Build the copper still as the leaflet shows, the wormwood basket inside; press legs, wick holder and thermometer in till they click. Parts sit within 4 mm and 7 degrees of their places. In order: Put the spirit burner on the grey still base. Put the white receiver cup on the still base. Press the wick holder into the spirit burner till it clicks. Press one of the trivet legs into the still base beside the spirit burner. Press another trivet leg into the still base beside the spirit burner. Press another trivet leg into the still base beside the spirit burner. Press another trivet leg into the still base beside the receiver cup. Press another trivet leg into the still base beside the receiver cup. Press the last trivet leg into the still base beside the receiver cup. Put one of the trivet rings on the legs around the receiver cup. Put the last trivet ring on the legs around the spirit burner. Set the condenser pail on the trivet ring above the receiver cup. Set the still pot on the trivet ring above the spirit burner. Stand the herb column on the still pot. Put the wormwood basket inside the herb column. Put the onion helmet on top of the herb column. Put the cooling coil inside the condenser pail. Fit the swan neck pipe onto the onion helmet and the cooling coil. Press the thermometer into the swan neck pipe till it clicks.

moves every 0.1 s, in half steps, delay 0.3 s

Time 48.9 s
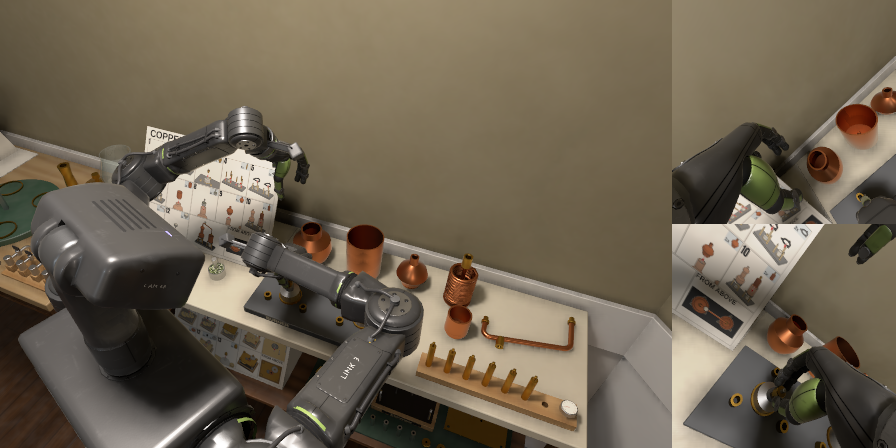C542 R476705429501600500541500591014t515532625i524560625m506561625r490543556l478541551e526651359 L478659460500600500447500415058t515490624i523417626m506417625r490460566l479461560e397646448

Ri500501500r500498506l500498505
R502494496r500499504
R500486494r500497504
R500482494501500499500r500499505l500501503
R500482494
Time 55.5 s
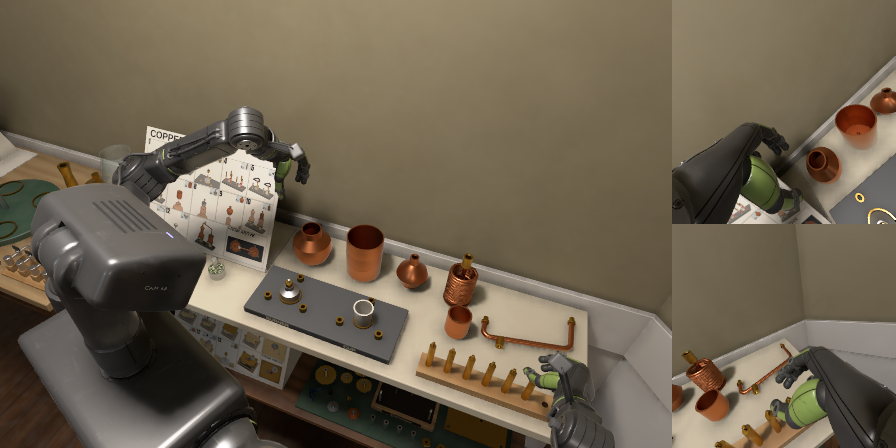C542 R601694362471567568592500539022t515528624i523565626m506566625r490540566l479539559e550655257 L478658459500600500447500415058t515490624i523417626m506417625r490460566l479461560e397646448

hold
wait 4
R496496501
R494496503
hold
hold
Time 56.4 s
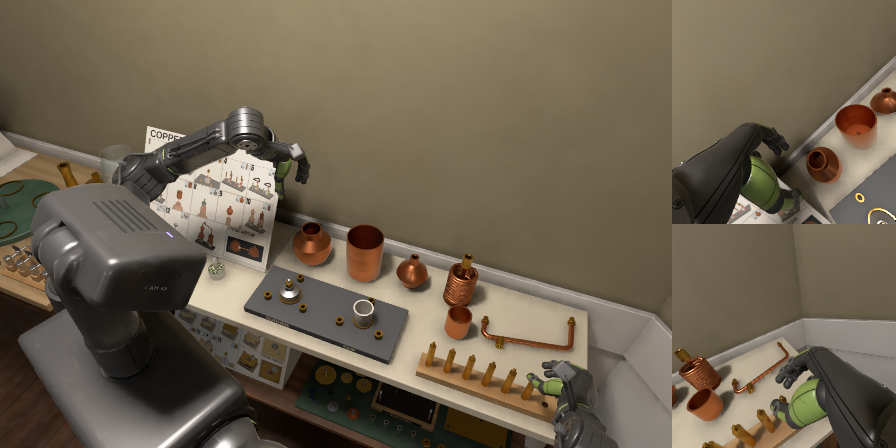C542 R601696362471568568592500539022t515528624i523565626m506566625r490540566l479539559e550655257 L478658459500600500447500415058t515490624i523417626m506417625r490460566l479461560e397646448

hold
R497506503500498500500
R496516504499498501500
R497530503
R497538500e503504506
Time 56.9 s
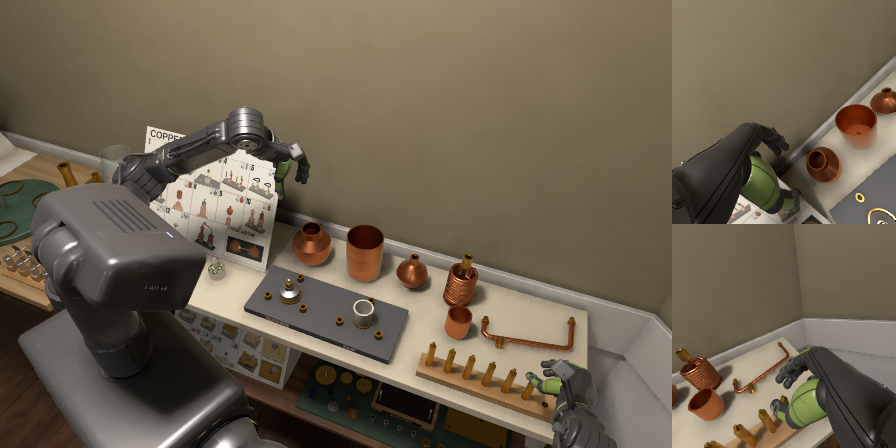C542 R601696363471568568592500540022t515528624i523565626m506566625r490540566l479539559e550655257 L478658459500600500447500415058t515490624i523417626m506417625r490460566l479461560e397646448

R497534500
R497518500
R497510500
hold
hold
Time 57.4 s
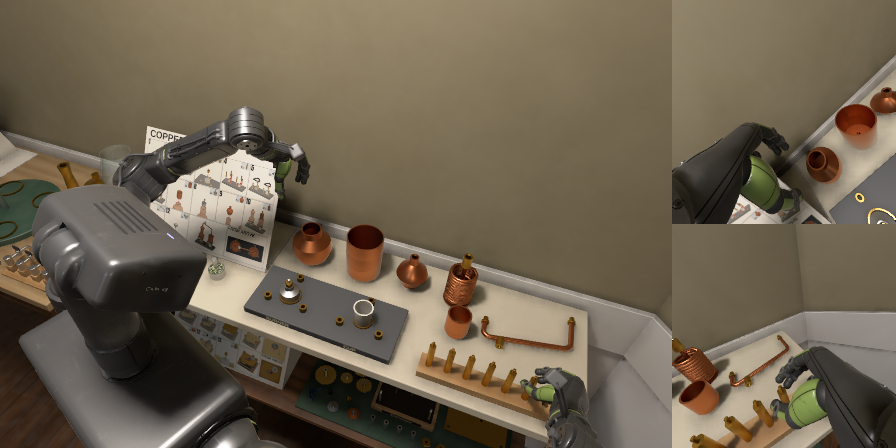C542 R600704363470568567592500540022t515528624i523565626m506566625r490540566l479539559e551657259 L478659459500600500447500415058t515490624i523417626m506417625r490460566l479461560e397646448

Rt500506500i500493500m500495500
hold
Ri500493499m500494500
Rt500504500i500493499m500494500
Rt500504500i500494500m500494500
Rt500499500i500495500m500500499
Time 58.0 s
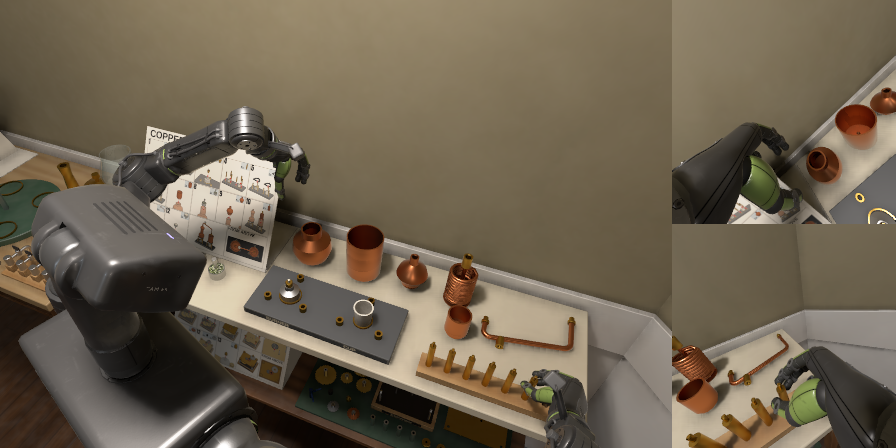C542 R600705363470568567592500540014t515532624i524560626m506562626r490540566l479539559e551657259 L478658459500600500447500415058t515490624i523417626m506417625r490460566l479461560e397646448

Rt500505498i499499499m500497498
Rt501511496i499498498m500495497r500501498l500501498
Rt502517495i499496498m500493497r500500497l501500497
Ri499495498m499492497r500500497l501501497
Rt501514496i499494498r500500497l501501498
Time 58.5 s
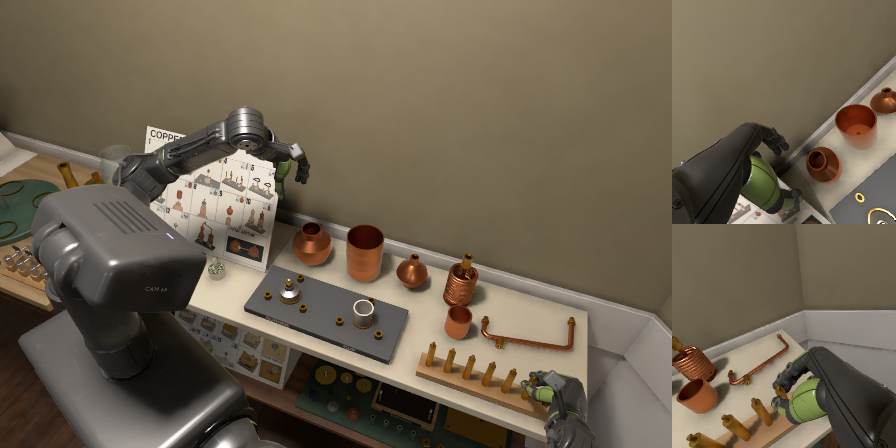C542 R600705363470568567592500540008t515533624i524554625m506558625r490540566l479539559e551657259 L478658459500600500447500415058t515490624i523417626m506417625r490460566l479461560e397646448

Rr500500497l501501498
Rr500500497l500500498
hold
Rr500501497l500500498
R497496500
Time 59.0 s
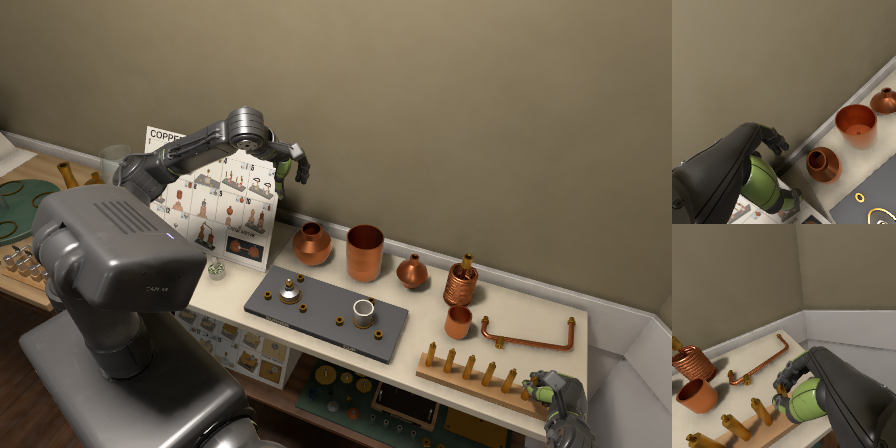C542 R601705363470568567592500540006t515535624i524554625m506558626r490540561l479540555e551657259 L478658459500600500447500415058t515490624i523417626m506417625r490460566l479461560e397646448

R497484500
R497468500r500501498l500501498
R496442498
R496418498
R496400498r499502499l500501500
R488396505
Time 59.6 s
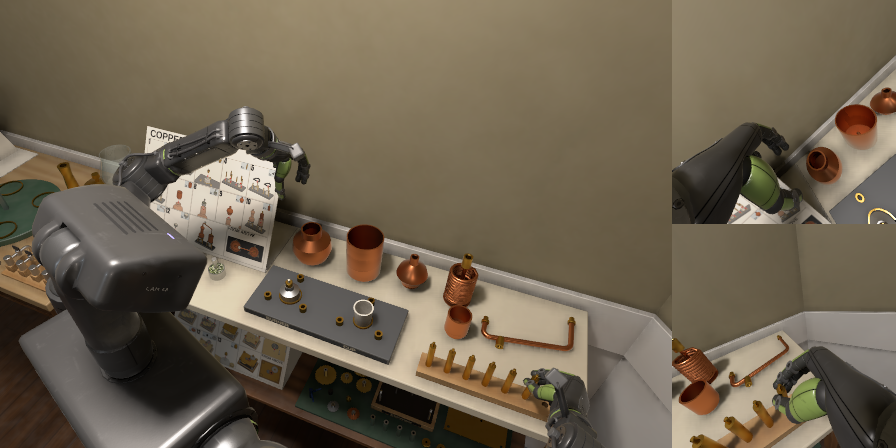C542 R600701363470568567592501540006t515535624i524554625m506558626r490541557l478541552e551655258 L478658459500600500447500415058t515490624i523417626m506417625r490460566l479461560e397646448

R468406519500496500500
R446424533500492500500
R427458548500490500500
R416488556499488499500
R410504559499486499500
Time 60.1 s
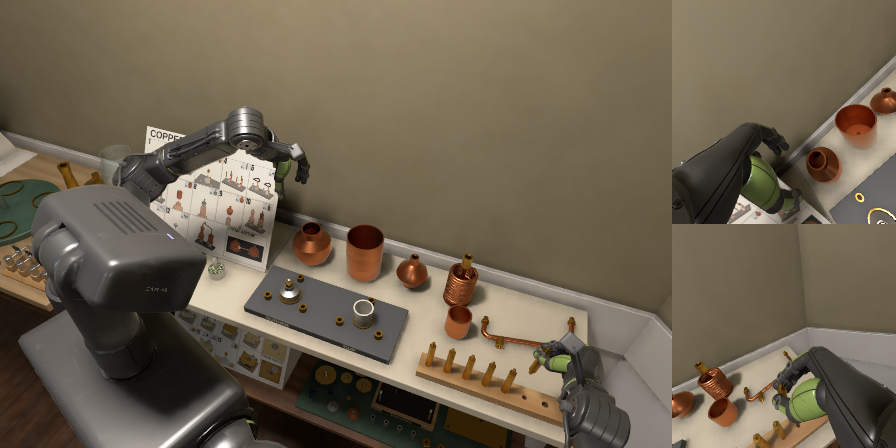C542 R596677366469568567591500542006t515535624i524554625m506558626r490543556l478542551e551651258 L478658459500600500447500415058t515490624i523417626m506417625r490460566l479461560e397646448

R410508559499486499500
R410512559500486500500e516506537
R410512559500484500500
R411508557499484499500
R411510557499486499500
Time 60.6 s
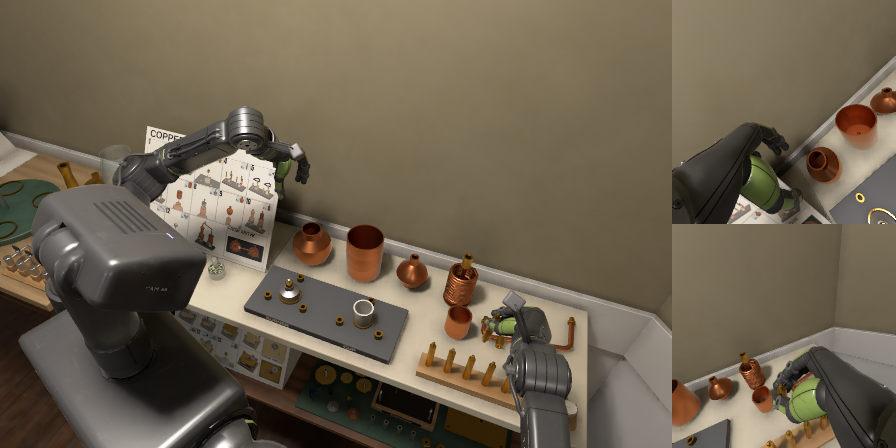C542 R574675381462569562585500552006t515535624i524554625m506558626r490543556l478542551e554652265 L478658459500600500447500415058t515490624i523417626m506417625r490460566l479461560e397646448

R411510557499486499500
R410510559500486500500
R411510557500486500500
R411510557499486499500e507512575
R411510557499486499500e503512582
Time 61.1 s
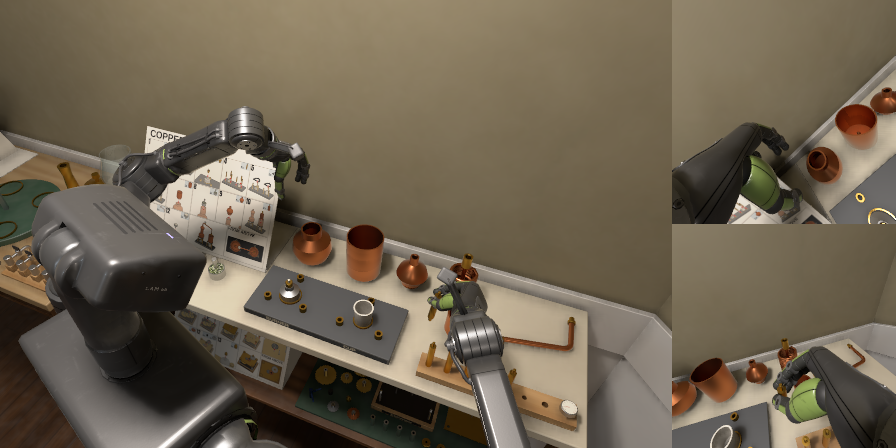C542 R552678395455570556578500562006t515535624i524554625m506558626r490543556l478542551e557655277 L478658460500600500447500415058t515490624i523417626m506417625r490460566l479461560e397646448

R411508557500486500500e498514583
R411510557500486500500e492516586
R411510557499486499500e488514587
R413510556499488499500e483512587
R414510558499488499500
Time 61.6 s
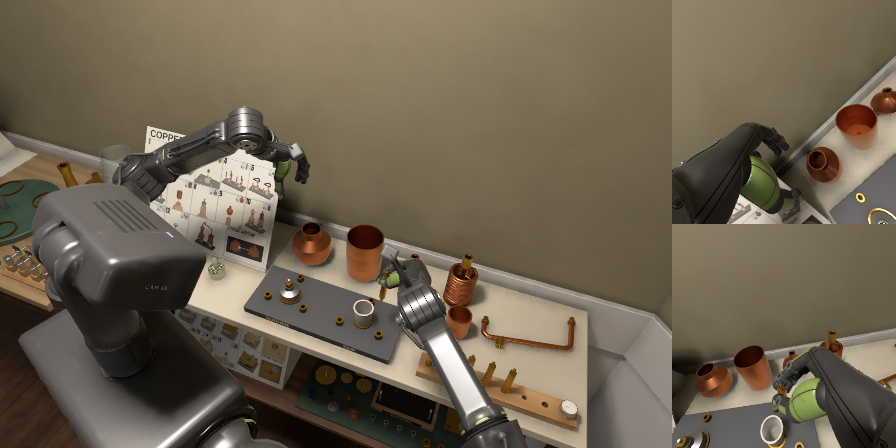C542 R526682413448570548568501573006t515535624i524554625m506558626r490543556l478542551e558660302 L478659460500600500447500415058t515490624i523417626m506417625r490460566l479461560e397646448

R413510556500486500500
R413510556500486500500
R413512556500486497500
R416514553500488497500t500513496
R430522543500490500500
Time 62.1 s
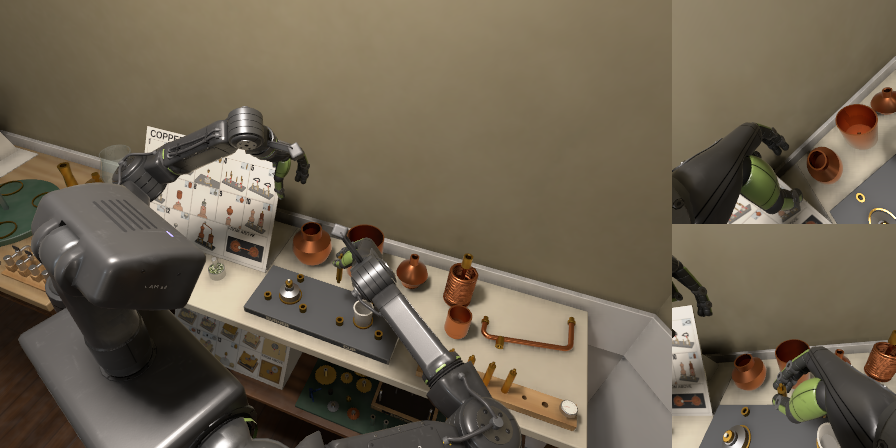C542 R504686428443571541559501581006t515535624i524554625m506558626r490543556l478542551e553663321 L478659460500600500447500415058t515490624i523417626m506417625r490460566l479461560e397646448

R449528531
R472530517500498500500
R487524507
R496516501
R500508497
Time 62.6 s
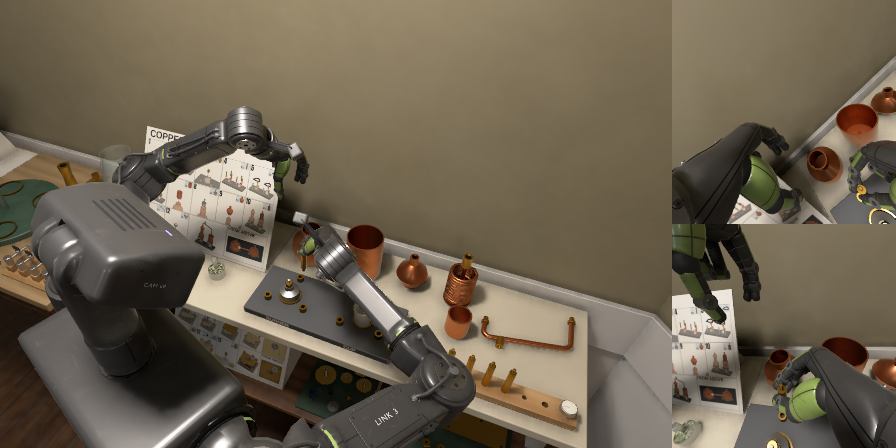C542 R484692441440572534551501586006t515536624i524554625m506558626r490543556l478542551e543666339 L478659460500600500447500415058t515490624i523417626m506417625r490460566l479461560e397646448

R500502497
hold
hold
hold
hold
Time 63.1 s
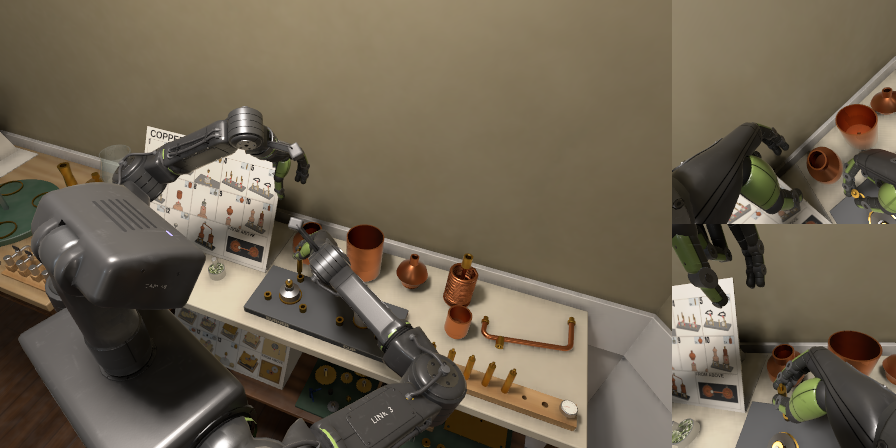C542 R482696442440572534550501586006t515536624i524554625m506558626r490543556l478542551e541669340 L478659460500600500447500415058t515490624i523417626m506417625r490460566l479461560e397646448

hold
hold
R503498494
R505498493
hold
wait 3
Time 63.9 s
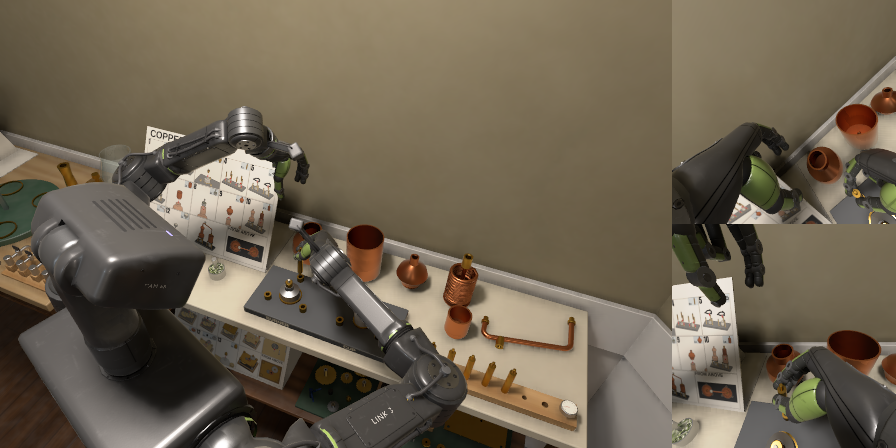C542 R483696442440572534550501586006t515536624i524554625m506558626r490543556l478542551e541669340 L478659460500600500447500415058t515490624i523417626m506417625r490460566l479461560e397646448

R499502499
R499506499
R499508499
R499506499501500499500
R497506497503500497500
R496504496504500496500
R495504494505500493500t499513495
